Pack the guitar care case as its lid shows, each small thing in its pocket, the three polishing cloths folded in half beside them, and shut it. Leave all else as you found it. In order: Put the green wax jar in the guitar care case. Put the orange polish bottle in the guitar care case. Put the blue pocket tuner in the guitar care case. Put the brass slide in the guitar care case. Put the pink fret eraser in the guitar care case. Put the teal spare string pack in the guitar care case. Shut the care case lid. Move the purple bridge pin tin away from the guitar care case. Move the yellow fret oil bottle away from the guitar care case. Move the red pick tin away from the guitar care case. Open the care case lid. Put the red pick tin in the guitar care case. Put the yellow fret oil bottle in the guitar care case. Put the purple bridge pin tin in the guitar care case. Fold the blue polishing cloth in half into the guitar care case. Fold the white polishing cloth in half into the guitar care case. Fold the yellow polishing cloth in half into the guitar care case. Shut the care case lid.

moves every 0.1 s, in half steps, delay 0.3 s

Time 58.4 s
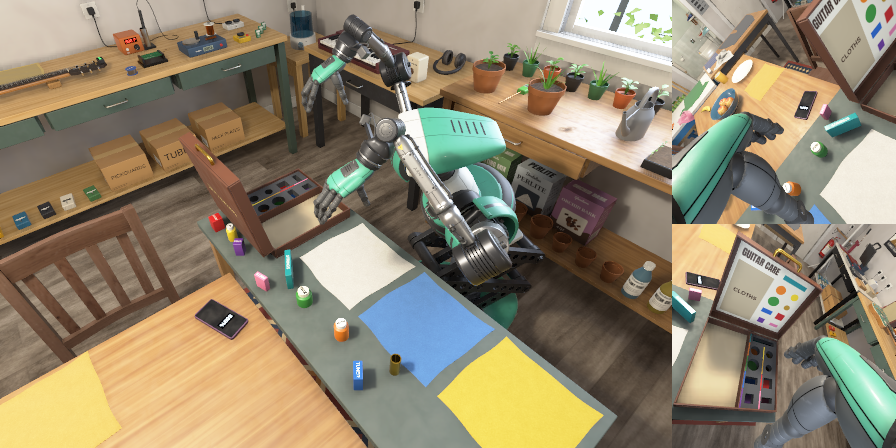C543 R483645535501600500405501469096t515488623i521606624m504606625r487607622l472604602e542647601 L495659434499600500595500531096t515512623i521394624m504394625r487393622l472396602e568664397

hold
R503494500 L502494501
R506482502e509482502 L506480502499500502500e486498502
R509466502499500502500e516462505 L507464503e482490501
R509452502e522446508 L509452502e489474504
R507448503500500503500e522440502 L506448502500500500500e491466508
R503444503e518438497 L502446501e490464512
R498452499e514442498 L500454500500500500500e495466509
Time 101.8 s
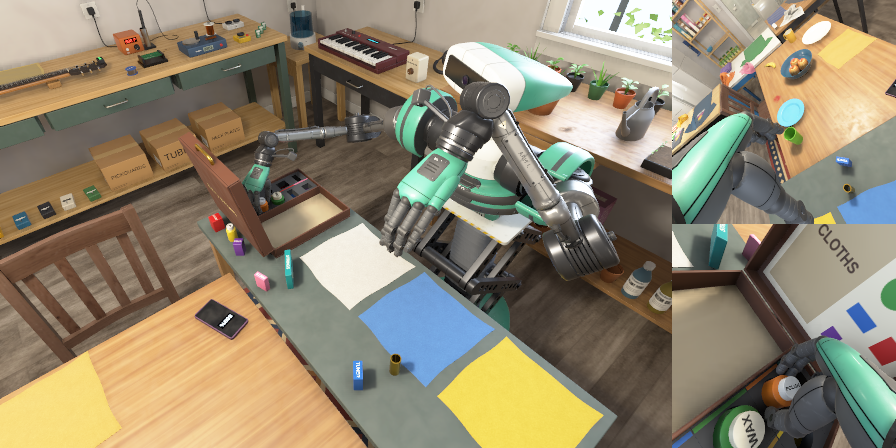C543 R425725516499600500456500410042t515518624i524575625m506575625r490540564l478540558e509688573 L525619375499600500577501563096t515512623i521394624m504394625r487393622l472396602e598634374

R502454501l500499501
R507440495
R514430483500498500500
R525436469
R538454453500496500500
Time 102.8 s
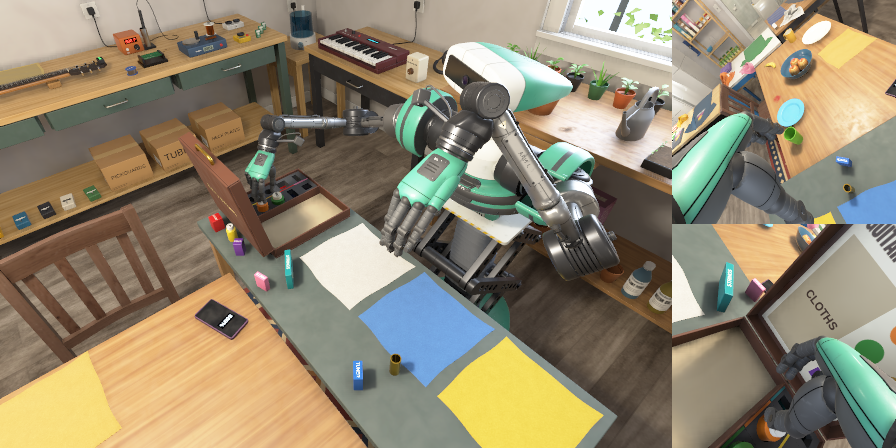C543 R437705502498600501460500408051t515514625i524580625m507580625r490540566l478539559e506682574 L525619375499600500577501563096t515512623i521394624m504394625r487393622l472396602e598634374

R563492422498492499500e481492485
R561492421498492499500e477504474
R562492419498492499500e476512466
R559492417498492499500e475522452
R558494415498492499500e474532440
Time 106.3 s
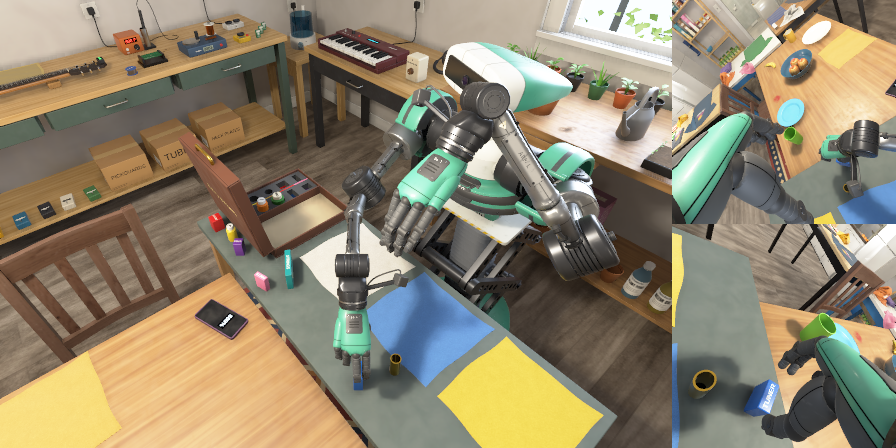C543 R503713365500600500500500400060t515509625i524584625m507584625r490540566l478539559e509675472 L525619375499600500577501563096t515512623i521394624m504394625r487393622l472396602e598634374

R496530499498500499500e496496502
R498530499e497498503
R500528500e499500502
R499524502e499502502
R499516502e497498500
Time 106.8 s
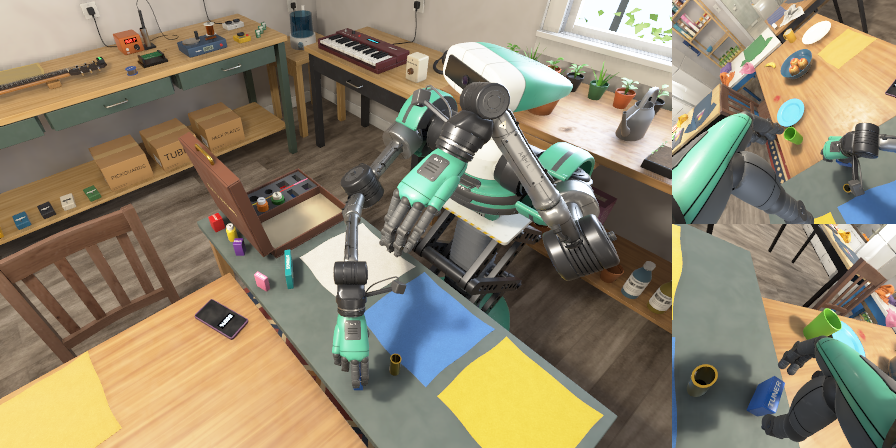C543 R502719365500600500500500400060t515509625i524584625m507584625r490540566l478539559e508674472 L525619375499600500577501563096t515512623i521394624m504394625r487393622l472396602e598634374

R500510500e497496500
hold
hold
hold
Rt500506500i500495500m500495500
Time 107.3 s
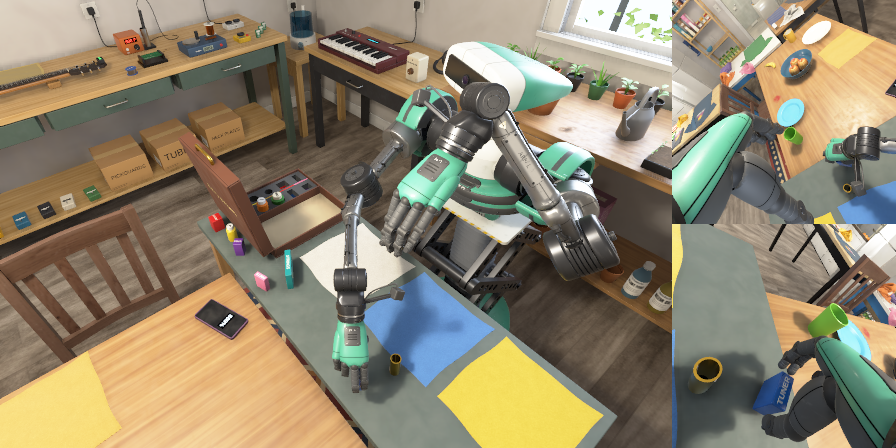C543 R502724365500600500500500400060t515509624i524584625m507584625r490540566l478539559e507673473 L525619375499600500577501563096t515512623i521394624m504394625r487393622l472396602e598634374

hold
Ri500495500m500495500
Rt500504500i500495500m500495500
Rt499504500i500495500m500495500
Ri500495500m500495500
Rt500504500i500495500m500495500
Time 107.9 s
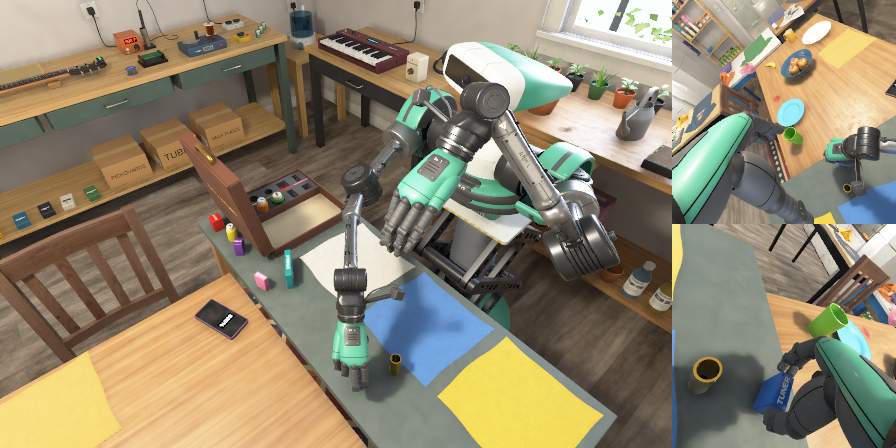C543 R502724365500600499500499400049t516515625i524579625m507579625r490540566l478539559e507673473 L525619375499600500577501563096t515512623i521394624m504394625r487393622l472396602e598634374

Rt500503500i500499500m500499500
Rt501508499i500498499m500498499r500500498l500500499
Rt501513498i499495499m500496498r500500497l501500497
Rt501513498i499494499m499494498
Rt501514498i499492499m499493499r500500497l501501497
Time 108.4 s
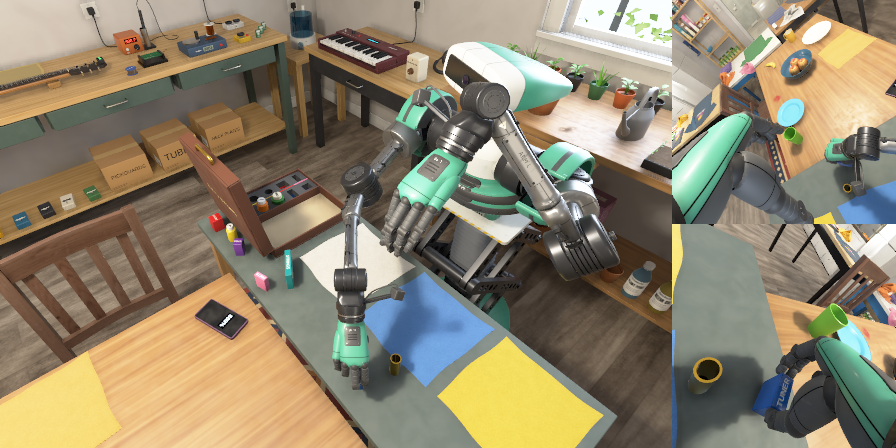C543 R502724365500600499500499400043t515516625i524575626m507575626r490540566l478539559e507673473 L525619375499600500577501563096t515512623i521394624m504394625r487393622l472396602e598634374

Rr500500497l501501497
hold
Rm500493498r500500497l500500498
hold
Rr500501497l500500498
R500494500
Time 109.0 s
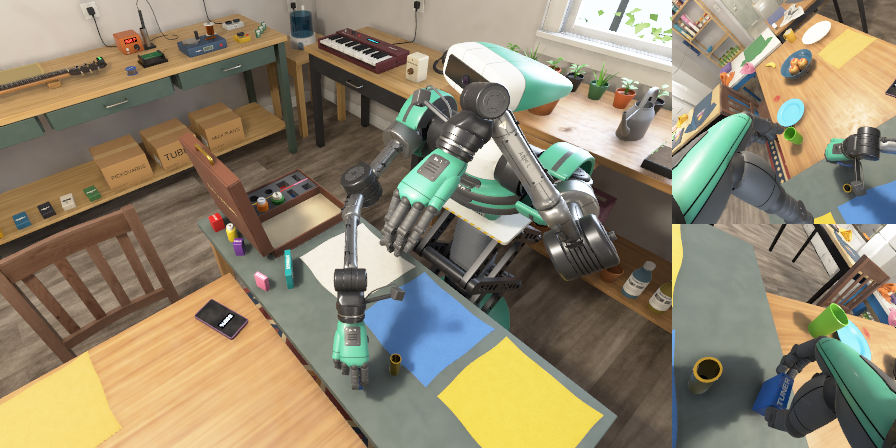C543 R502724365500600499500499400041t515518625i523574625m506574625r490540560l479540554e507673473 L525619375499600500577501563096t515512623i521394624m504394625r487393622l472396602e598634374

R500488500
R500472503500498500500r499501499l500501499e490480502
R500456503e486472504
R500440510e482476509
R497434520r500501499l500501499
R493436538500496500500
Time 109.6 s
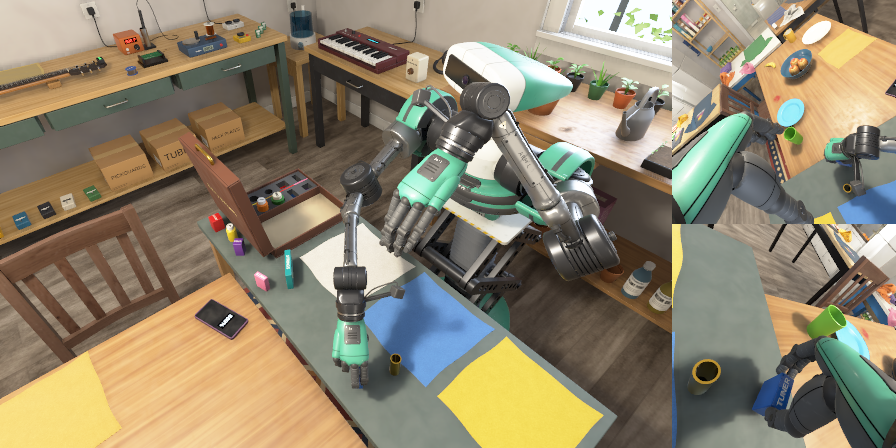C543 R502720365500600499500499400041t515518625i523574625m506574625r490541557l479540552e506670473 L525619375499600500577501563096t515512623i521394624m504394625r487393622l472396602e598634374

R489454558500494500500
R486472576500492500500
R483484589501490498500
R482492596501490498500
R484494597503490500500e459508590
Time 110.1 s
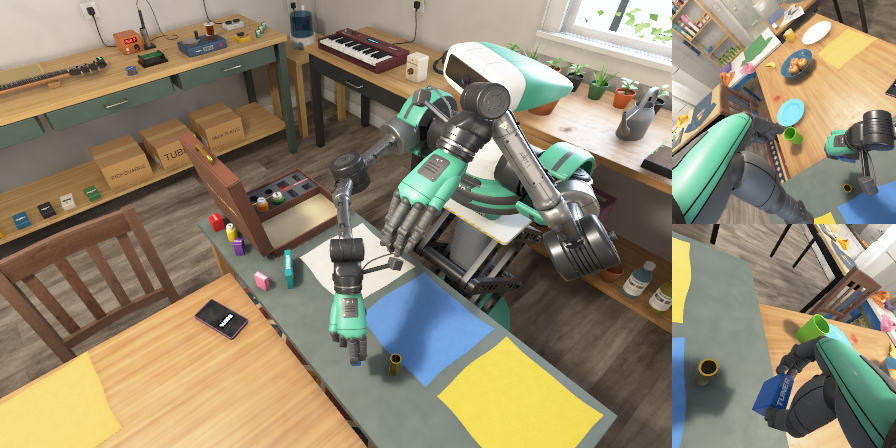C543 R500706372500600499503499400041t515518625i523574625m506574625r490542556l478542551e498667480 L525619375499600500577501563096t515512623i521394624m504394625r487393622l472396602e598634374

R482496599503490500500e464504589
R482496599501490498500e473504591
R482496599501488498500
R482496599503488500500
R484496600503490500500t500514497i500493499r500501500
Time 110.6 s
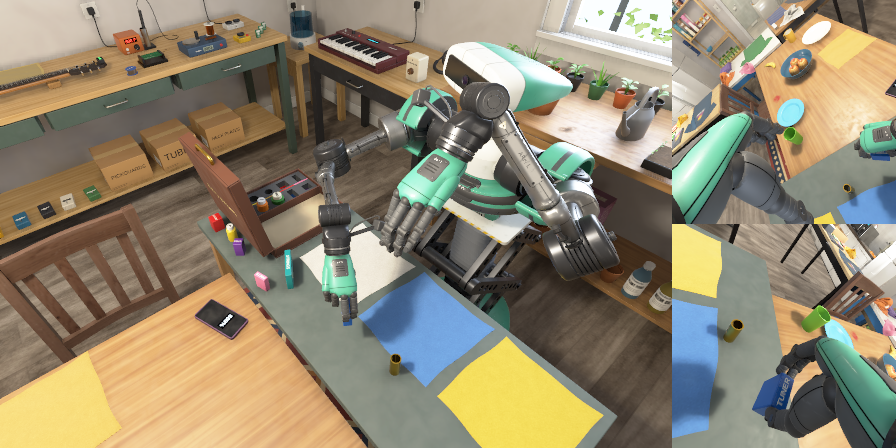C543 R495703400500600499512499401041t515518625i523574625m506574625r490542556l478542551e485671509 L525619375499600500577501563096t515512623i521394624m504394625r487393622l472396602e598634374

R482496599501490498500
R482496599501490498500
R482496599501488498500
R480496599503488500500
R478498598503490500500
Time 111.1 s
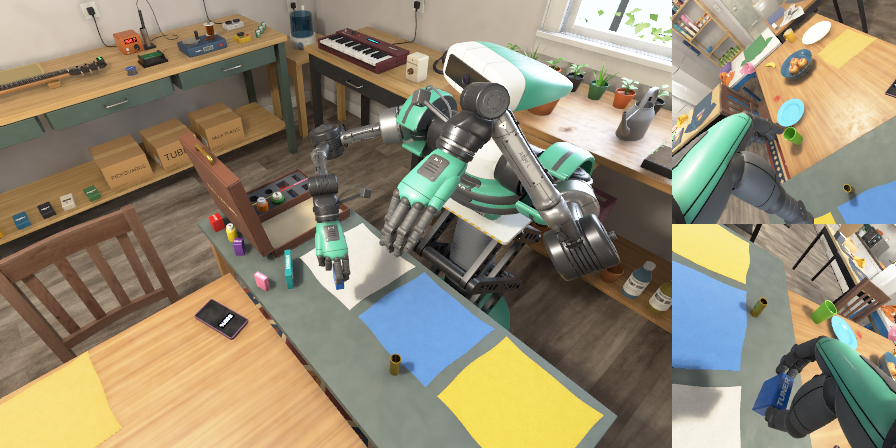C543 R490701426500600499522499402041t515518624i524574625m506574625r490543556l478542551e483671534 L525619375499600500577501563096t515512623i521394624m504394625r487393622l472396602e598634374

R475498595501490498500e524474586
R470500594501488498500
R465500595501488498500
R463500594501488498500
R460502594501488498500
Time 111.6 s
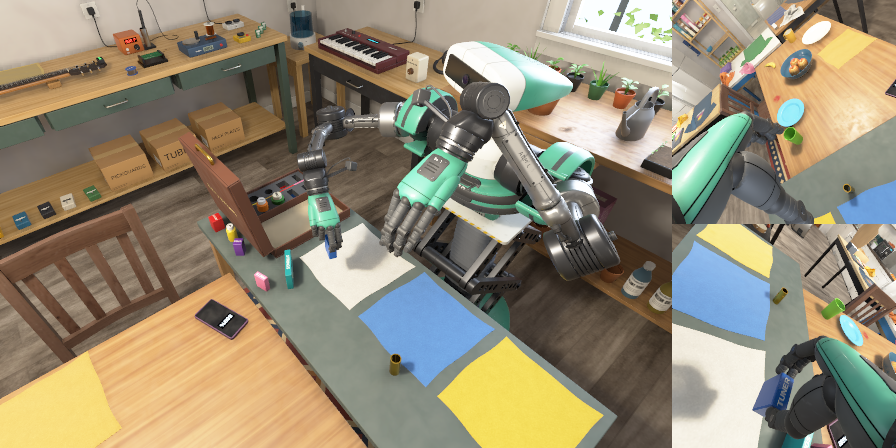C543 R484700452500600500531500405041t515518624i524574625m506574625r490543556l478542551e489666558 L525619375499600500577501563096t515512623i521394624m504394625r487393622l472396602e598634374

R460502591500488500500
R460502591502488501500
R460500591503488500500
R460500591501488498500
R461502590501488498500
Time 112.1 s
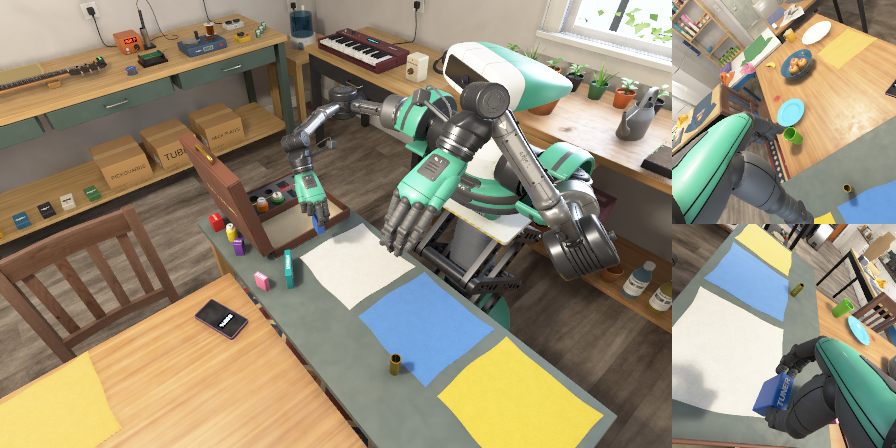C543 R474701477500600499541499409041t515518624i524574625m506574625r490543556l478542551e499658574 L525619375499600500577501563096t515512623i521394624m504394625r487393622l472396602e598634374

R463502591503488500500
R463502591502488501500
R460500591500488500500
R460500591501488498500
R463504588501488498500
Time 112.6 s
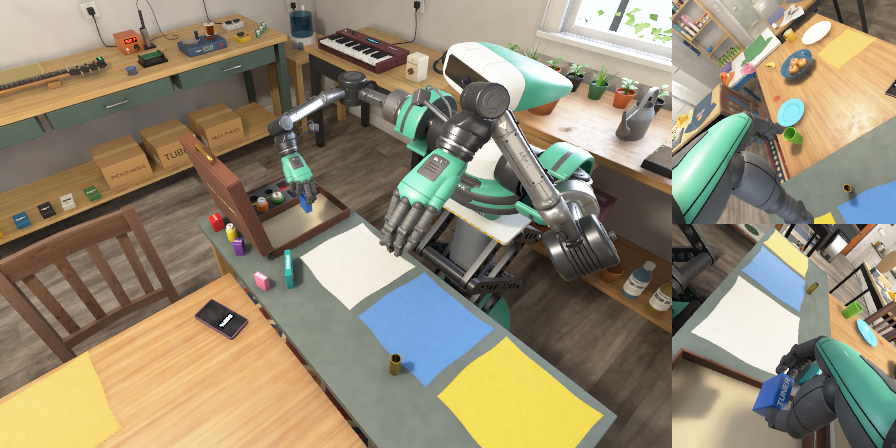C543 R463701502500600500551500414041t515518624i524574625m506574625r490543556l478542551e506651581 L525619375499600500577501563096t515512623i521394624m504394625r487393622l472396602e598634374

R464506586502488501500
R466514578502490501500
R471528564503492500500
R481540546501494498500
R489544527500496500500
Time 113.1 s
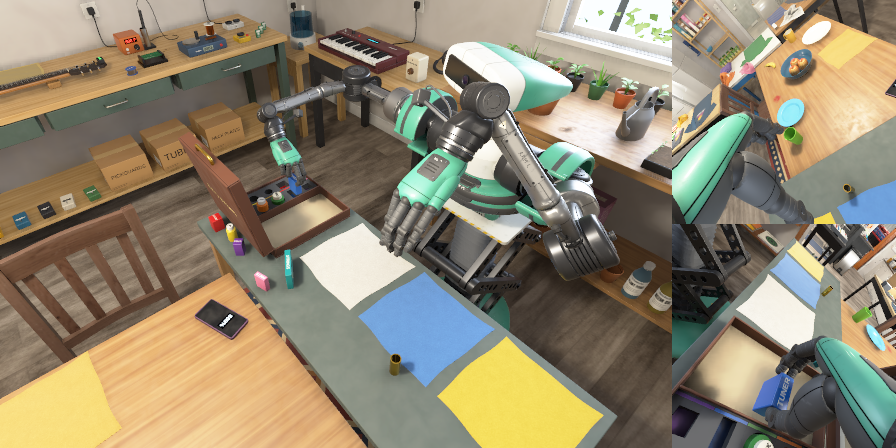C543 R453702526500600499560500420041t515518624i524574625m506574625r490543556l478542551e507650582 L525619375499600500577501563096t515512623i521394624m504394625r487393622l472396602e598634374

R494538511
R497528503502498501500t502514498i499493499
R499516502
hold
hold
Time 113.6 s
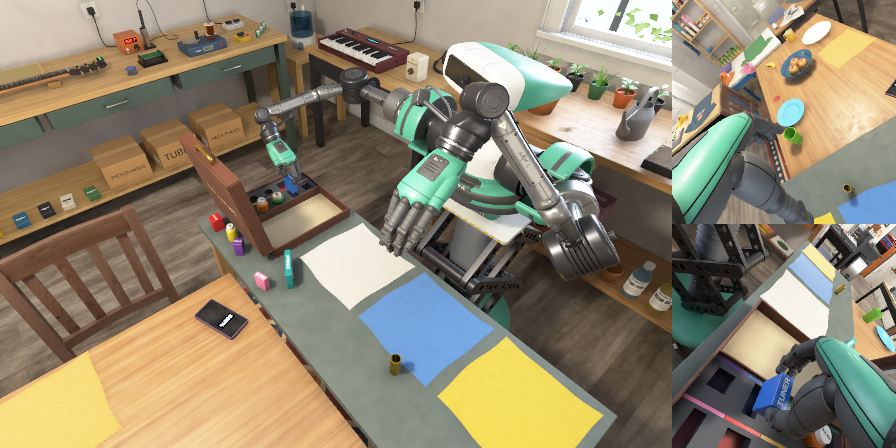C543 R449711535500600499563499422041t515518624i524574625m506574625r490543556l478542551e506651581 L525619375499600500577501563096t515512623i521394624m504394625r487393622l472396602e598634374

hold
R503500500
R504502501502502501500
R504504501502504501500
R504506501500504500500
R504508501500502500500
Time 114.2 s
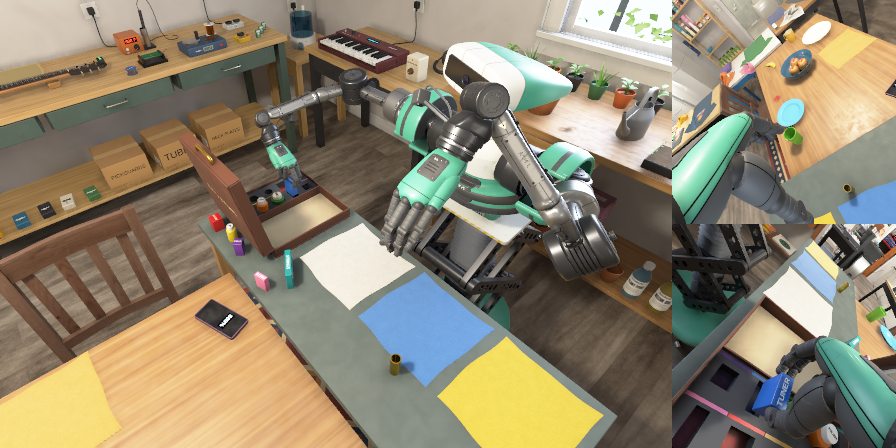C543 R449714535500600500563501422041t515518624i524574625m506574625r490543556l478542551e506652581 L525619375499600500577501563096t515512623i521394624m504394625r487393622l472396602e598634374

R503510500
R501510498
R500510500
R500510500
R500510500
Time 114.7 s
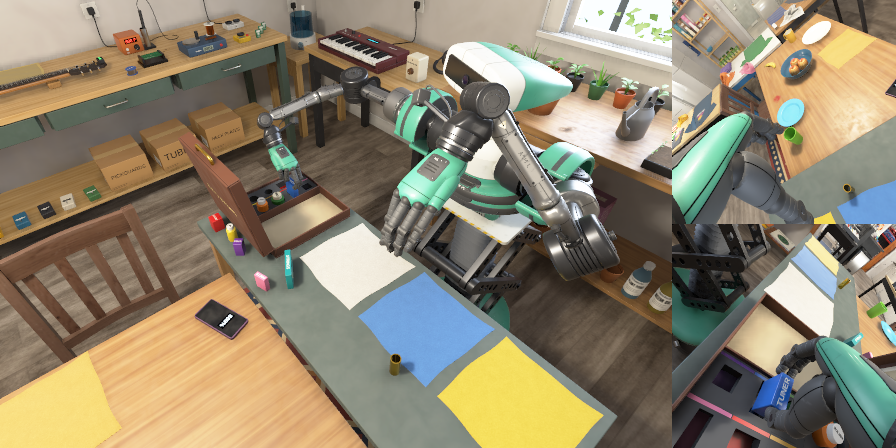C543 R450716535499600501562501421041t515518624i524574625m506574625r490543556l478542551e506651582 L525619375499600500577501563096t515512623i521394624m504394625r487393622l472396602e598634374

R500510500
R500510500t500514498m500494498
R500510500
R500512500
R501512498
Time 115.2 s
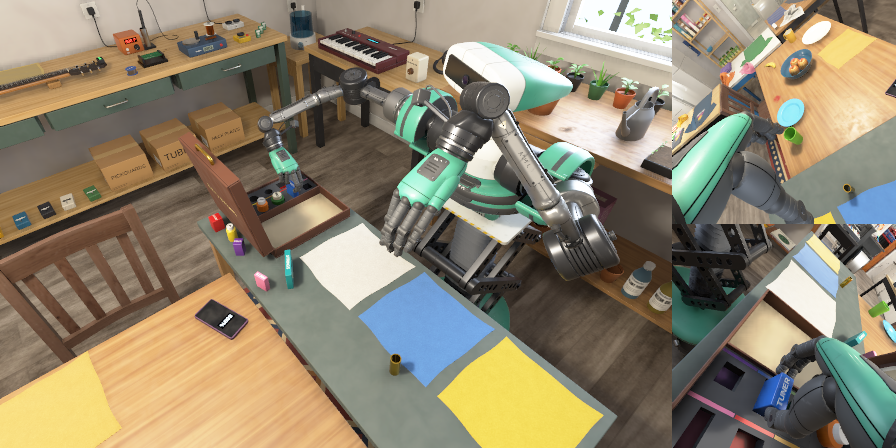C543 R450719535499600501562501421041t515518624i524574625m506574625r490543556l478542551e506652581 L525619375499600500577501563096t515512623i521394624m504394625r487393622l472396602e598634374

R501510498
R500506500
R500504500
hold
R500500500
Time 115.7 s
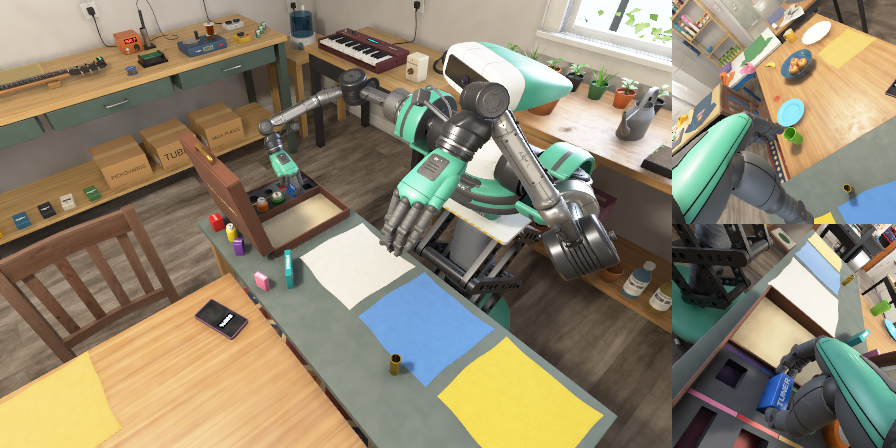C543 R450722535499600501562501421041t515517624i524573625m506574625r490543556l478542551e506652581 L526619375499600500577501563096t515512623i521394624m504394625r487393622l472396602e598634374

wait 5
Rt501513498i499494499
Rt500506499i499497499m500497499
Rt500499500i500501500m500501500
hold
Rt500499500i500502500m500502500
Rt500498500i500502500m500502500
Rt500497500i500503500m500503500
Rt500496500i500503500m500503500
Rt500499500i500504500m500503500r500500503l500499501
Rr500499504l501498505
Rr500496505l500499504
